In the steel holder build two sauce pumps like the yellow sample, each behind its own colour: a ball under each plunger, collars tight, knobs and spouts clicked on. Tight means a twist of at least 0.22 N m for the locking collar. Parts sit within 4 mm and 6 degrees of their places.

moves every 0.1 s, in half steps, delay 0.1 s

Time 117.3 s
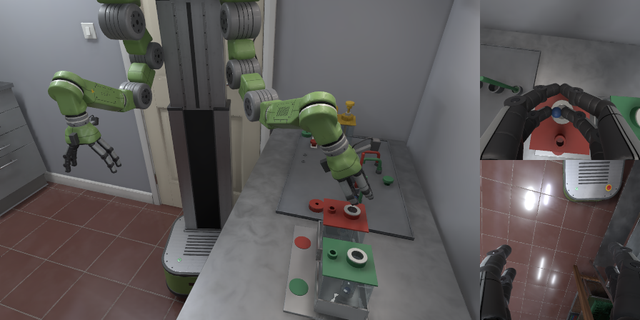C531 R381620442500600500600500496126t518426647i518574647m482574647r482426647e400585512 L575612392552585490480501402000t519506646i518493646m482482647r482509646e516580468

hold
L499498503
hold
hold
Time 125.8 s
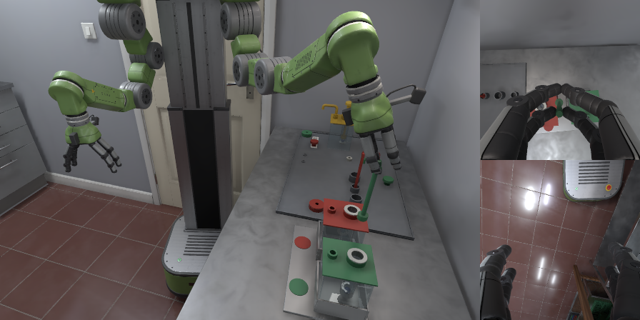C531 R381620442500600500600500496126t518426647i518574647m482574647r482426647e400585512 L573577371541590485463502407000t519508646i518495646m482488647r482511647e524551449

L465518417496514500500
L475512445496510500500
L488506473496506500500
L494502492i500504498
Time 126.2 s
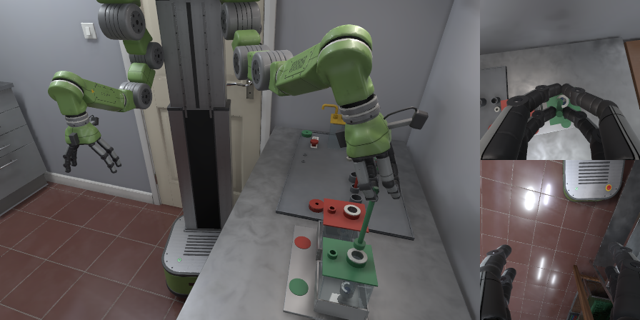C531 R381620442500600500600500496126t518426647i518574647m482574647r482426647e400585512 L566581355539590481455501410000t519508646i518495646m482488647r482511647e521545439

hold
L499500503
L499500503500500500500
hold
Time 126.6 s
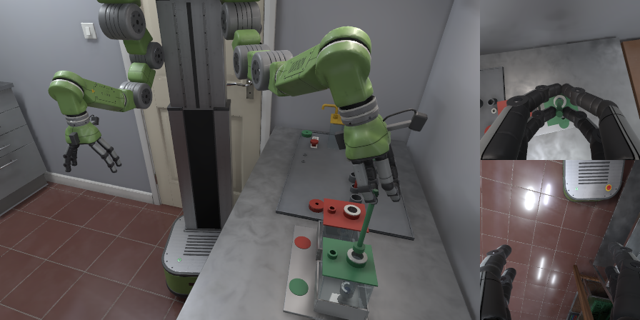C531 R381620442500600500600500496126t518426647i518574647m482574647r482426647e400585512 L566581354539590480455500411000t519508646i518495646m482488647r482511647e521545439

hold
Lt500498499
hold
hold
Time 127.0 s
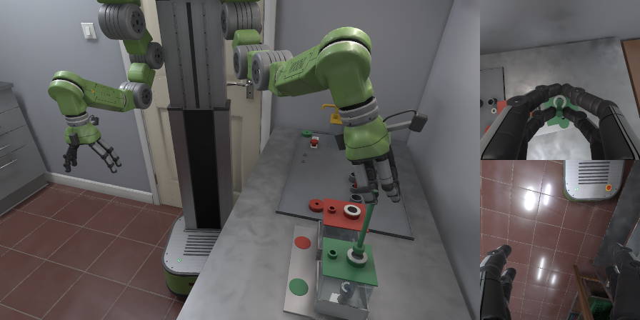C531 R381620442500600500600500496126t518426647i518574647m482574647r482426647e400585512 L566581354539590480455500411000t519508646i518495646m482488647r482511647e521545439

L499498503
hold
L499500503
L500508500
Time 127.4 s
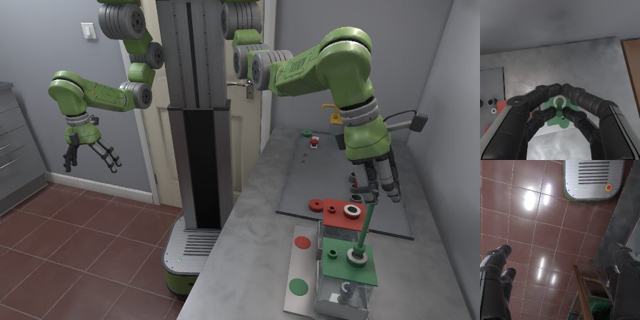C531 R381620442500600500600500496126t518426647i518574647m482574647r482426647e400585512 L566581354539590480455500411000t519508646i518495646m482488647r482511647e521545439

L500512500
L500512500
L499510503
L497510503
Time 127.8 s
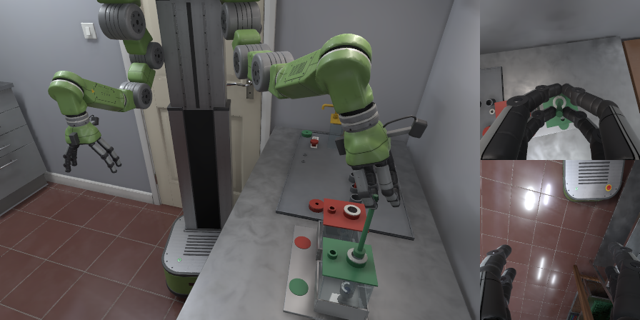C531 R381620442500600500600500496126t518426647i518574647m482574647r482426647e400585512 L566584354539590480455500411000t519508646i518495646m482488647r482511647e521546438

L497510503
L499510503
L499506503
L499502503
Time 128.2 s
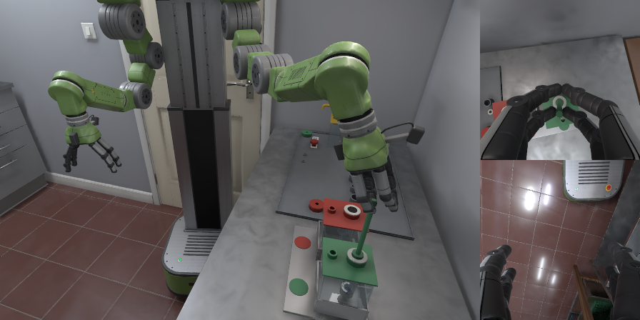C531 R381620442500600500600500496126t518426647i518574647m482574647r482426647e400585512 L566586354539590480455500411000t519508646i518495646m482488647r482511647e521548439

hold
hold
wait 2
L499502503
L499510503
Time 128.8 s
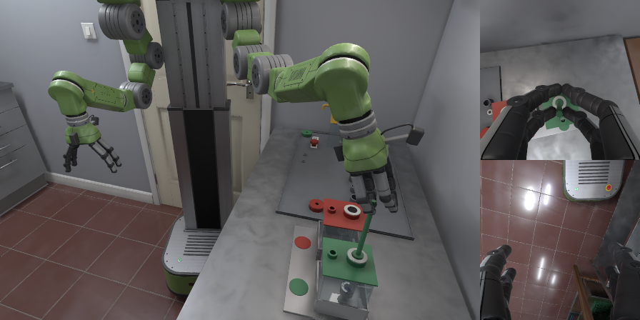C531 R381620442500600500600500496126t518426647i518574647m482574647r482426647e400585512 L566587354539590480455500411000t519508646i518495646m482488647r482511647e521548439

L497524503t500498499
L497534503
L497540503
L499542503
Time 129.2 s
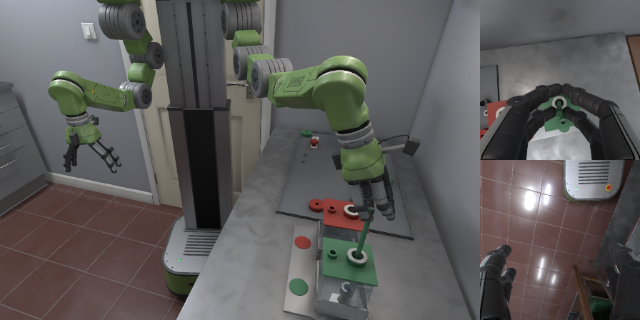C531 R381620442500600500600500496126t518426647i518574647m482574647r482426647e400585512 L566592354539590480455500411000t519508646i518495646m482488647r482511647e521550439

L499542503
L499542503
L497542503
L497542503
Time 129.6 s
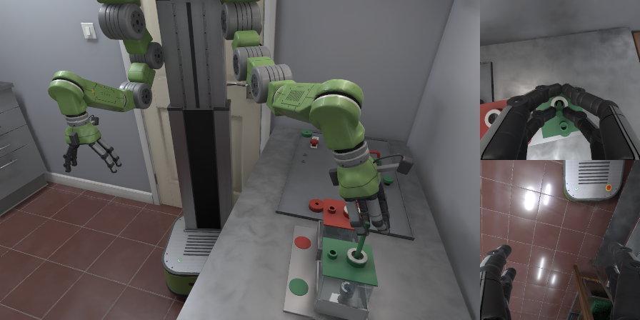C531 R381620442500600500600500496126t518426647i518574647m482574647r482426647e400585512 L566602354539590480455500411000t519508646i518495646m482488647r482511647e520554440

L497540503
L499538503
L499528503
L499518503
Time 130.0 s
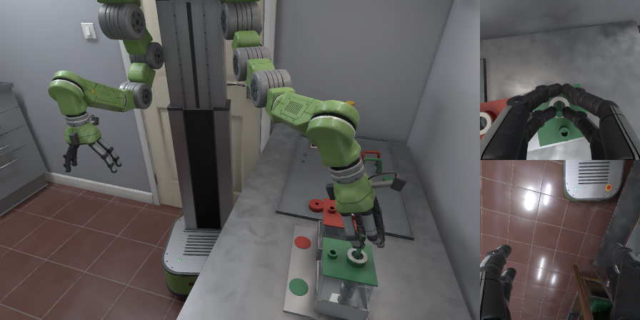C531 R381620442500600500600500496126t518426647i518574647m482574647r482426647e400585512 L566609354539590480455500411000t519508646i518495646m482488647r482511647e520558440

hold
hold
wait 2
Lt500499499i500502499m500505498r500495498
Lt500504500i500495500m500500499r500500499
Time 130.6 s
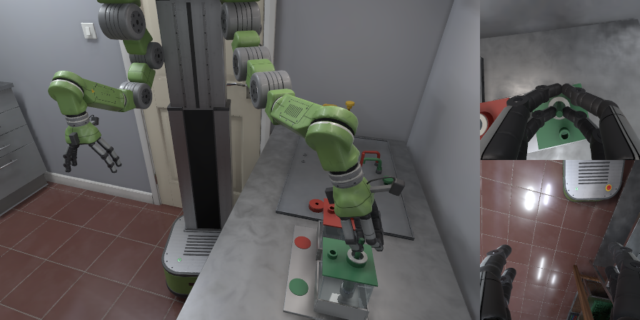C531 R381620442500600500600500496126t518426647i518574647m482574647r482426647e400585512 L566612354539590480455500411000t519509646i518495646m482489647r482511647e520559441

Lt500509501i500488501m500495500r500505500
Lt500509501i500486501m500494500r500507500
Li500490500m500494500r500506500
Lm500497500
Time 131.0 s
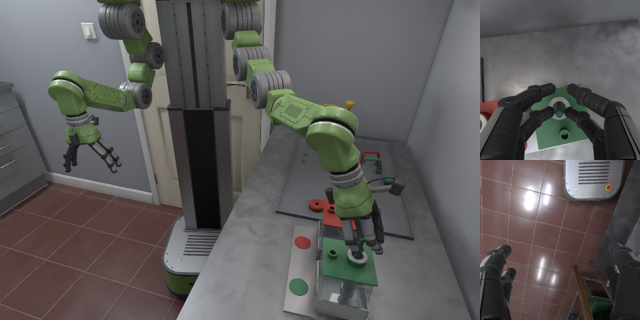C531 R381620442500600500600500496126t518426647i518574647m482574647r482426647e400585512 L566612354539590480455500411017t519517647i518484647m482484647r482516647e520559441

Li500499500
hold
L499492503
L499480503
L499470503
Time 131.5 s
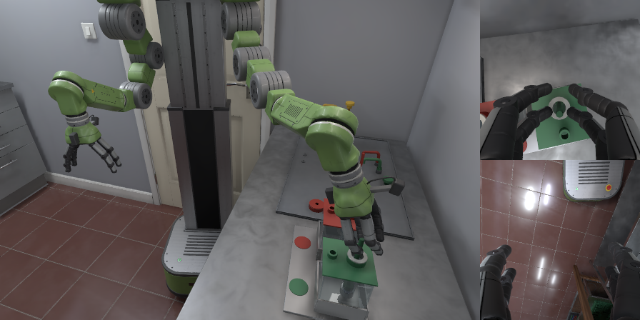C531 R381620442500600500600500496126t518426647i518574647m482574647r482426647e400585512 L566612354539590480455500411021t519519647i518482647m482482647r482518647e520559441

L499468503
L500474504502500499500
hold
L497494503
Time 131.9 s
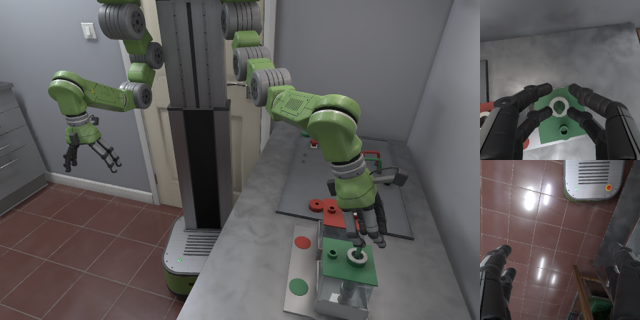C531 R381620442500600500600500496126t518426647i518574647m482574647r482426647e400585512 L566606354539590480455500411021t519519647i518482647m482482647r482518647e520557440

hold
hold
L499488503497492499500t500501500i500498500m500498500r500502500
L503476507497480499500
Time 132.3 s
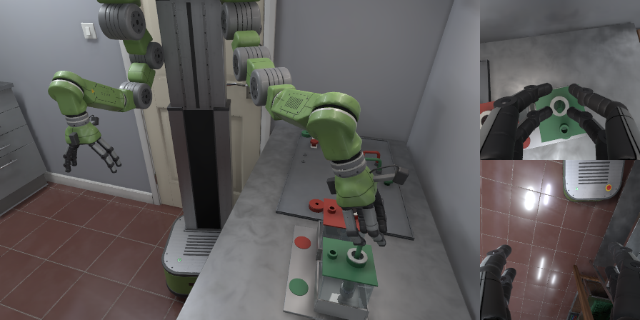C531 R381620442500600500600500496126t518426647i518574647m482574647r482426647e400585512 L566606354539590481455501411021t519519647i518482647m482482647r482518647e520556440

L509460520496460500500t500501500
L520454539494442501500
L536456565492426501500
L553462588491414500500
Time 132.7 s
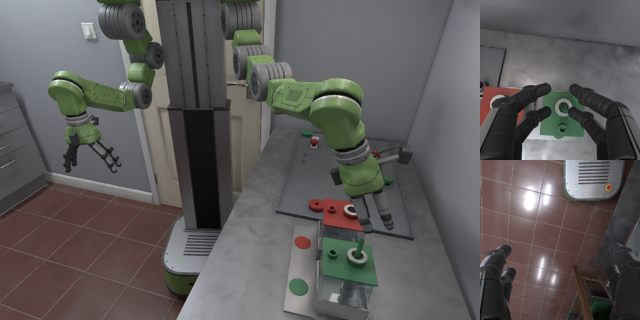C531 R381620442500600500600500496126t518426647i518574647m482574647r482426647e400585512 L569598359544589491485497401024t519520647i518480647m482480647r482520647e520553439

L555472598491408500500
L553484599492406501500
L544494590491408504500
L539502581489408509500
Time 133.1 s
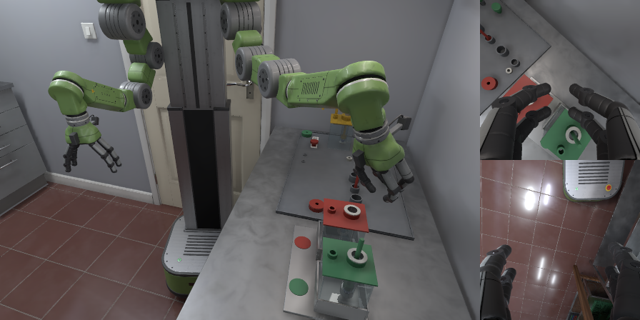C531 R381620442500600500600500496126t518426647i518574647m482574647r482426647e400585512 L580593378542590512547490413024t519520647i518480647m482480647r482520647e526551441

L535508579486410508500
L534512581484410507500
L530516583482410504500
L529516584481410502500e537518543
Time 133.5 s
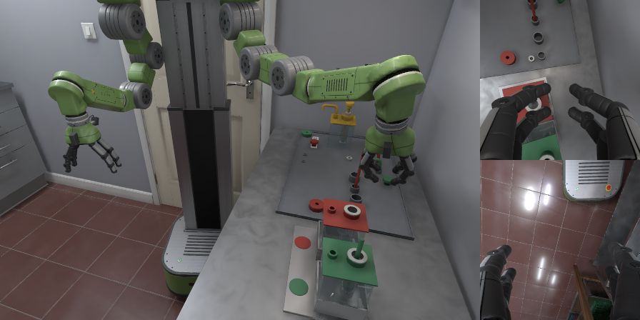C531 R381620442500600500600500496126t518426647i518574647m482574647r482426647e400585512 L588596394524594523591487460024t519520647i518480647m482480647r482520647e535551445

L526516583483412501500
L523516582485412500500
L522520578486412508500
L521518576485412515500
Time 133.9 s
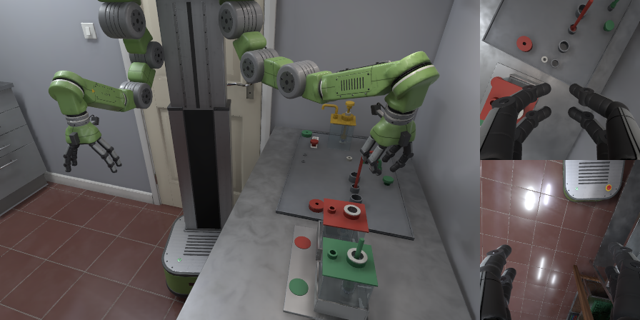C531 R381620442500600500600500496126t518426647i518574647m482574647r482426647e400585512 L593600411508597522596486524024t519520647i518480647m482480647r482520647e541556455

L520518579482412519500
L515520583479412516500
L512520585475410513500
L510518581474412510500
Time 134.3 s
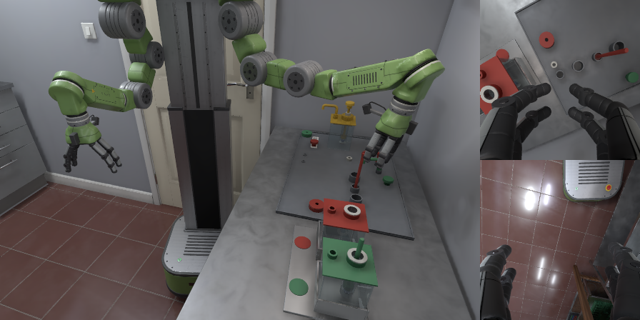C531 R382620442500600500600500496126t518426647i518574647m482574647r482426647e400585512 L597604424488599509570502572024t519520647i518480647m482480647r482520647e548559469

L509514579476412506500
L508510577481412506500
L507504574496414515500
L508500567510418526500
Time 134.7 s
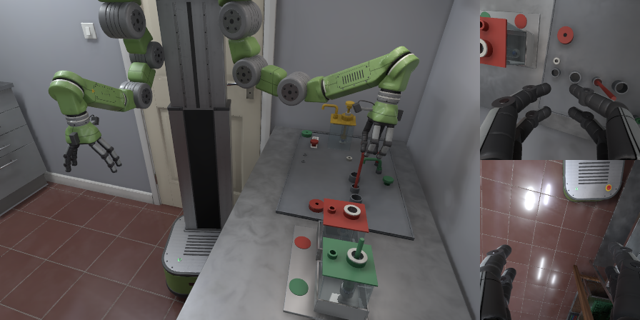C531 R381620443500600500600500496126t518426647i518574647m482574647r482426647e400585512 L599607441486597481505520598024t519520647i518480647m482480647r482520647e545572486

L510492566514420536500
L509492564508422538500
L506494557502428534500
L503500545500438529500
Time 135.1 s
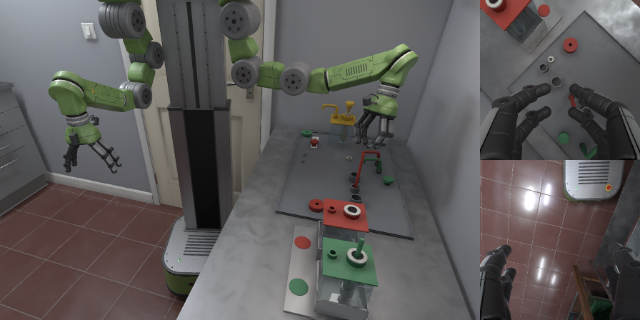C531 R382620442500600500600500496126t518426647i518574647m482574647r482426647e400585512 L602606454474594476448508585024t519520647i518480647m482480647r482520647e547566494

L499504527498458521500
L499508512499474512500
L499506503498488505500
hold
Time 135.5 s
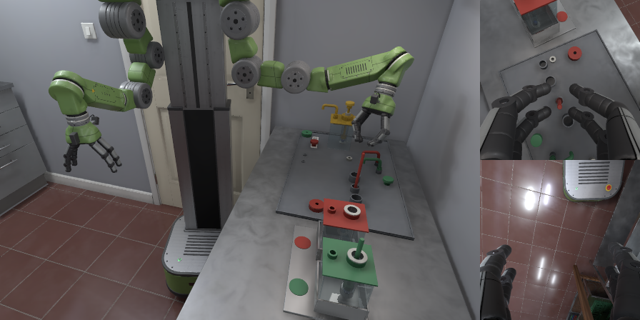C531 R381620443500600500600500496126t518426647i518574647m482574647r482426647e400585512 L602607458470590468426500567024t519520647i518480647m482480647r482520647e548566498

L498500501500500500500
hold
L497500503
L497510503e496504502
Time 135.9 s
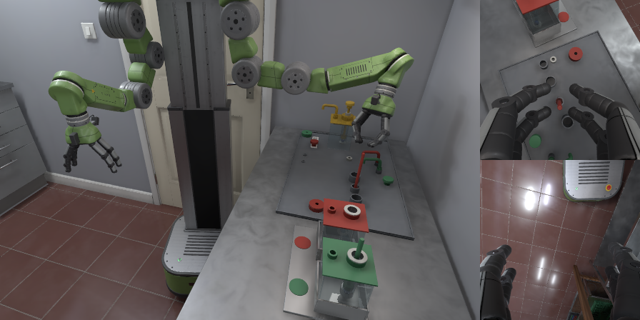C531 R381620442500600500600500496126t518426647i518574647m482574647r482426647e400585512 L602608458470590467426499567024t519520647i518480647m482480647r482520647e548567499

L497526503e496510502
L497546503501500497500e494524501
L499556503
L499550503
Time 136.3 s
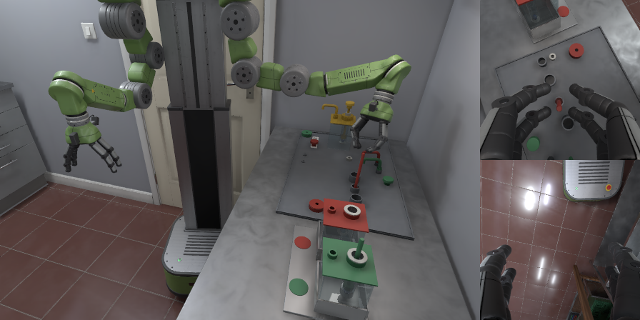C531 R382620442500600500600500496126t518426647i518574647m482574647r482426647e400585512 L602615459471590468426500567024t519520647i518480647m482480647r482520647e547569499

L499536503
L497518503
hold
L496498502
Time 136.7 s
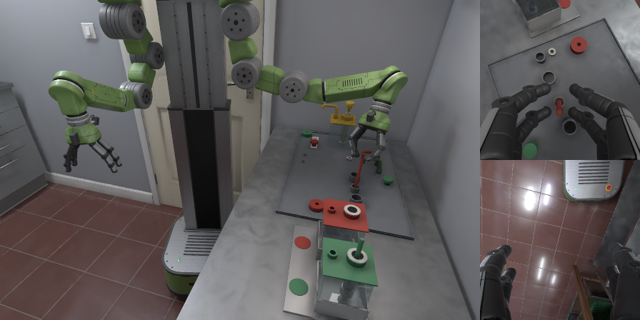C531 R382620442500600500600500496126t518426647i518574647m482574647r482426647e400585512 L602622459471590468426500567024t519520647i518480647m482480647r482520647e546574499

hold
Lt500497500i500503500m500503500r500497500
Lt500494500i500505500m500505500r500495500
Li500505500m500505500r500495500
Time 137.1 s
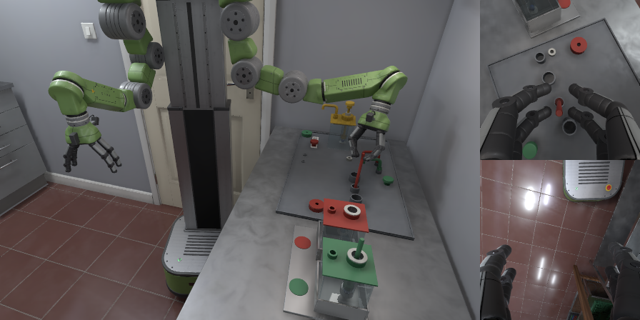C531 R381620442500600500600500496126t518426647i518574647m482574647r482426647e400585512 L602622459471590468426500567021t519518647i518481647m482481647r482519647e546574499

Lt500494500i500505500m500505500r500495500
Lt500495500i500506500m500505500r500495500
Lt500495500i500505500m500505500r500495500
Lt500495500i500506500m500505500r500495500
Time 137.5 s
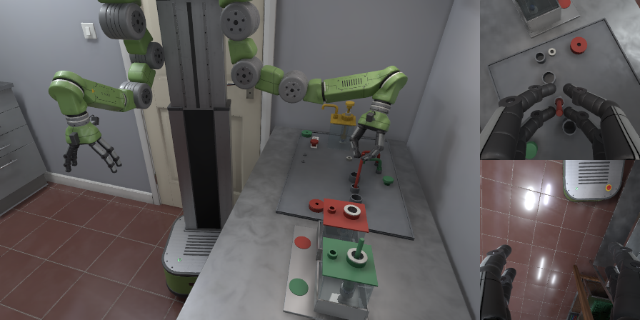C531 R381620442500600500600500496126t518426647i518574647m482574647r482426647e400585512 L602622459471590468426500567007t519510647i518488647m482487647r482513647e546574499

Lt500495500i500506500m500501500r500499500
Lt500496500i500506500
Lt500498499i500503498m500505498r500495498
L499496503t500495497i500508496m500511496r500489496
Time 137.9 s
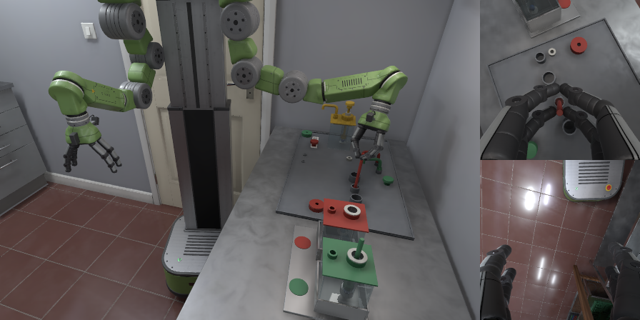C531 R381620442500600500600500496126t518426647i518574647m482574647r482426647e400585512 L602622459471590468426500567000t519506647i518493648m482488647r482512647e546574499

L499486503t500497498i500504497m500507497r500493497
L498470501m500506498r500494498
L496448502
L498430501
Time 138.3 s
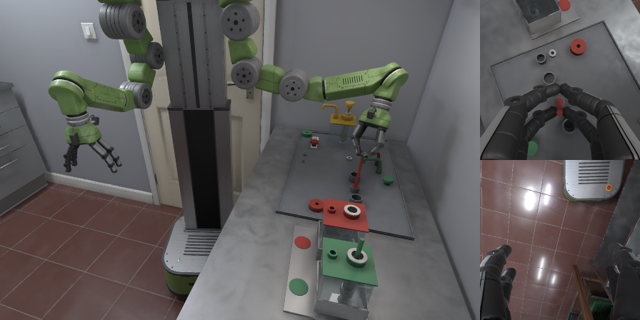C531 R382620442500600500600500496126t518426647i518574647m482574647r482426647e400585512 L602618459471590468426500567000t519506646i518493646m482489647r482511647e546573499

Re500502500 L495414494495502494500e494440501
L487404482490506487500
L474404457486508482500
L463414431486510482500
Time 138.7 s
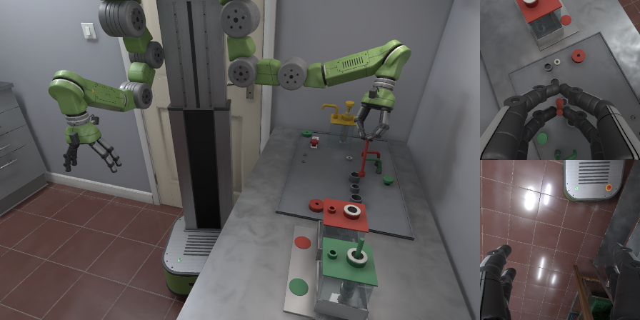C531 R381620442500600500600500496126t518426647i518574647m482574647r482426647e400585512 L601600456476590464428508569000t519506646i518493646m482489647r482511647e545563499

L454422411484510483500e472500477
L451434401484510483500e474508472
L450444398484508483500
L448452394485510485500
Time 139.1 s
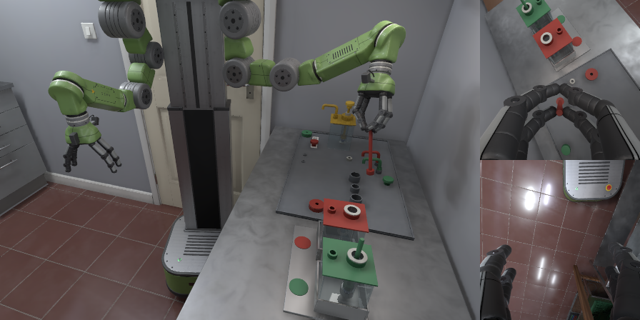C531 R381620442500600500600500496126t518426647i518574647m482574647r482426647e400586512 L593587440484589457434522571000t519506646i518493646m482489647r482511647e539563495

L447464390495510498500
L447476386509512511500
L448490383520512520500
L449500385522512521500
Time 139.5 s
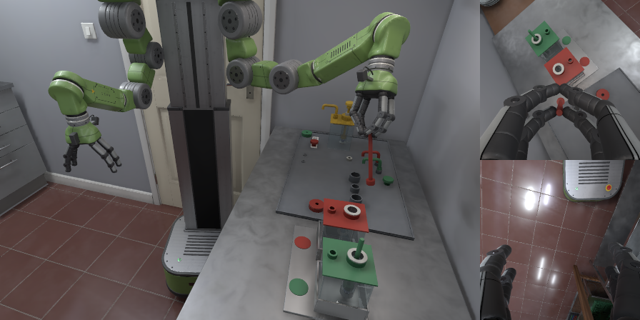C531 R381620443500600500600500496126t518426647i518574647m482574647r482426647e400586512 L580579414480589458440523577000t519506646i518493646m482489647r482511647e538562484

L453506396520510520500t500498499
L460506415518510516500
L472504442514506511500
L481500467508504507500t500498499e507474466
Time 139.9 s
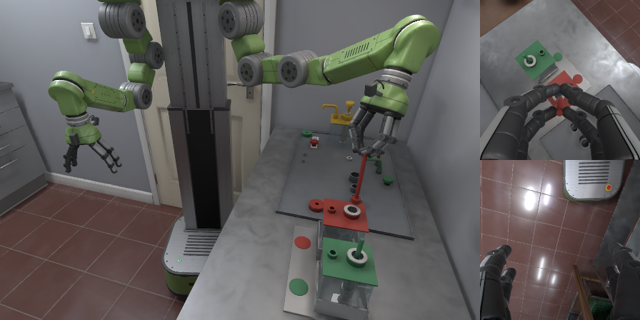C531 R382620442500600500600500496126t518426647i518574647m482574647r482426647e400586512 L571581394466590474445503583000t519506646i518493646m482489647r482511647e543551466

L490498487i500503499e502488486
Le500498496
hold
hold
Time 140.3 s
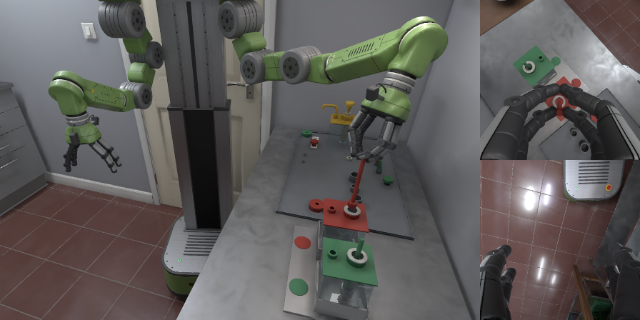C531 R381620442500600500600500496126t518426647i518574647m482574647r482426647e400586512 L569581390464590476446500584000t519506646i518493646m482489647r482511647e543547461

hold
hold
hold
Li500504499
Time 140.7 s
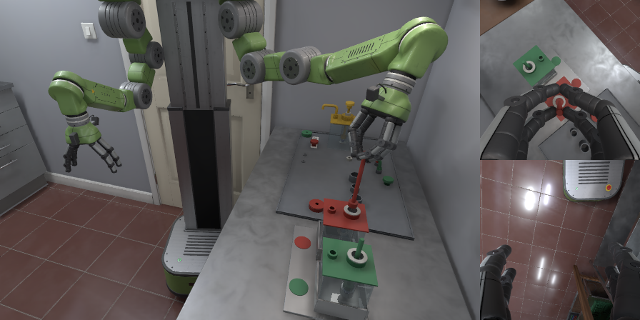C531 R381620442500600500600500496126t518426647i518574647m482574647r482426647e400586512 L569581390464590476445500584000t519506646i518493646m482489647r482511647e543548461

hold
Li500504498
hold
L499500503
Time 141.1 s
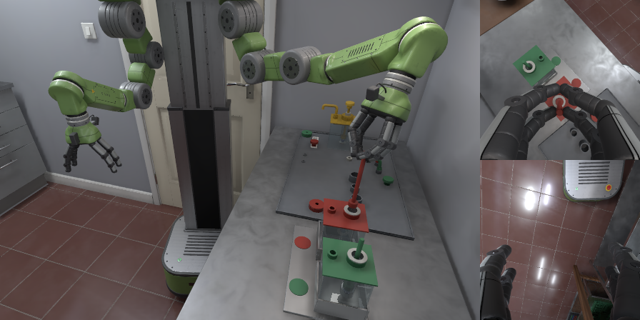C531 R381620442500600500600500496126t518426647i518574647m482574647r482426647e400586512 L569581391464590476445500584000t519506646i518493646m482489647r482511647e543548461

L501504502
L501510502
L501512502
L499512503
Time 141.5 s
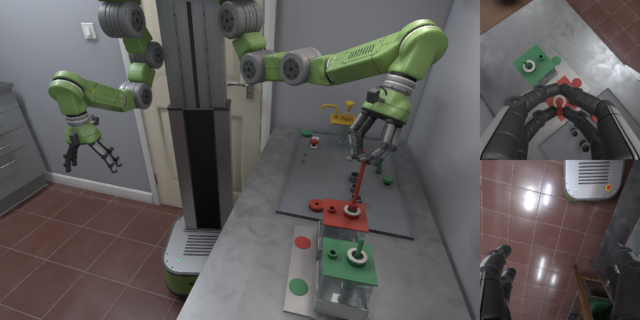C531 R381620442500600500600500496126t518426647i518574647m482574647r482426647e400586512 L570582390464590476445500584000t519506646i518493646m482489647r482511647e544548461

L496510502
L496510502
L497510503
L499508503
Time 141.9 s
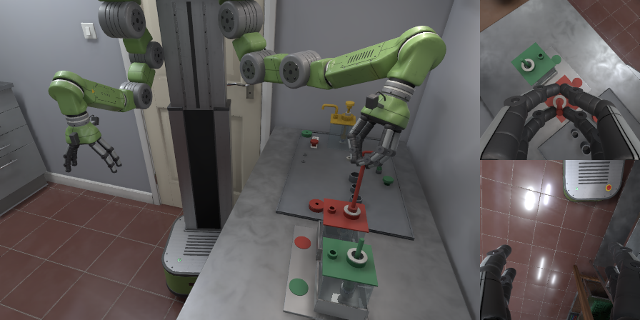C531 R381620442500600500600500496126t518426647i518574647m482574647r482426647e400586512 L570585390464590476445500584000t519506646i518493646m482489647r482511647e544550461

L499506503
hold
hold
hold
hold
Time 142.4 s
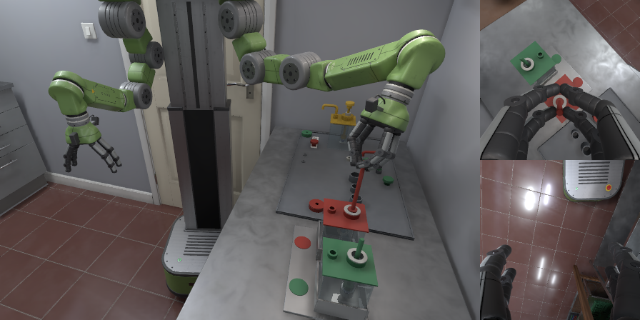C531 R381620442500600500600500496126t518426647i518574647m482574647r482426647e400586512 L570587390464590476445500584000t519506646i518493646m482489647r482511647e544551461

hold
L497496503
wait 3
L496504502
L496512502
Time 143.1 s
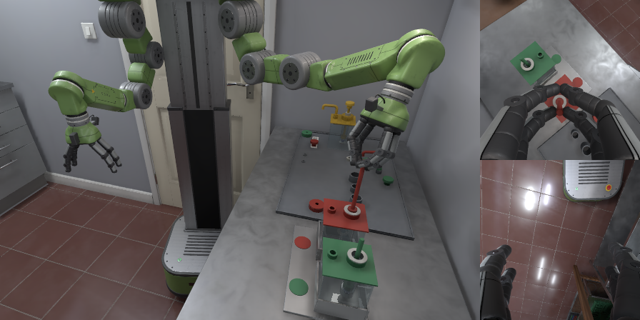C531 R381620442500600500600500496126t518426647i518574647m482574647r482426647e400586512 L570586390464590476445500584000t519506646i518493646m482489647r482511647e544551461

L497524503i500503499
L497532503
L497540503
L499540503
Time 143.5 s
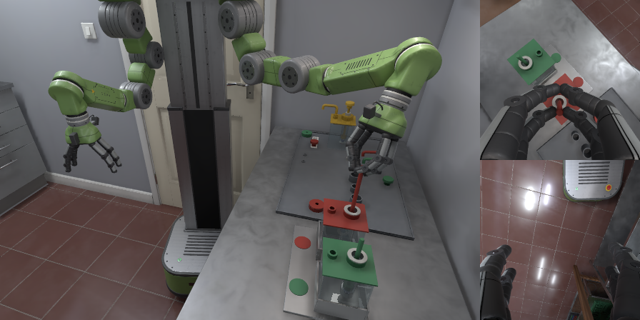C531 R381620442500600500600500496126t518426647i518574647m482574647r482426647e400586512 L570591390464590476445500584000t519506646i518493646m482489647r482511647e543555462

L499542503
L500542504
L499542503498500501500
L499540503
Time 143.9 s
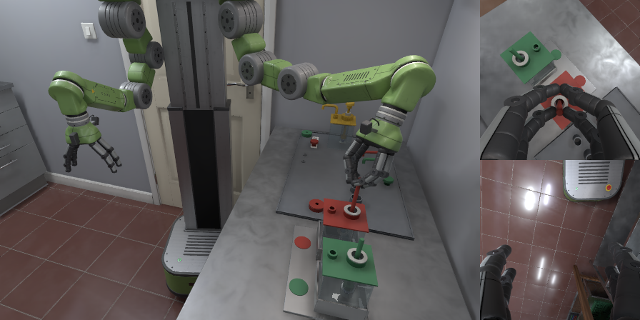C531 R381620442500600500600500496126t518426647i518574647m482574647r482426647e400586512 L570600391464590476445500584000t519506646i518493646m482489647r482511647e543560462

L497540503
L497538503
L499528503
L499516503
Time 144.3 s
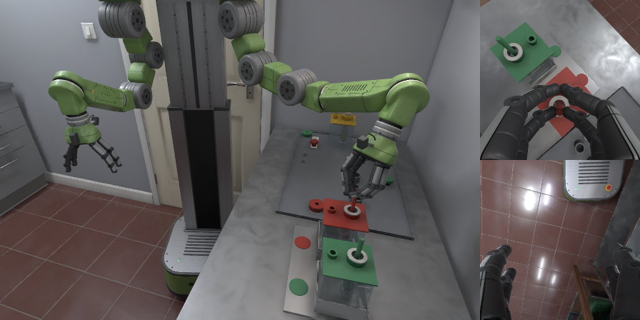C531 R381620442500600500600500496126t518426647i518574647m482574647r482426647e400586512 L570609391463590476446500584000t519506646i518493646m482489647r482511647e542564463

L499506503
hold
hold
hold
L496498502t500501499i500500499m500503498r500497498
